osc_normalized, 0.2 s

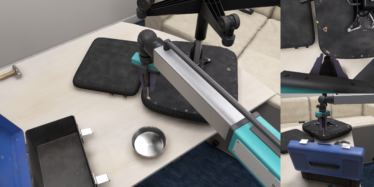R 931 -39 147, 0 0 -100, -87 -50 0, 32. Camera 239 413 1070, 56 -33 -76, -54 -84 -3

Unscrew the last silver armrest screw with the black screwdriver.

[0.003, -0.002, -0.002, 0.005, -0.005, -0.534, 1.00]
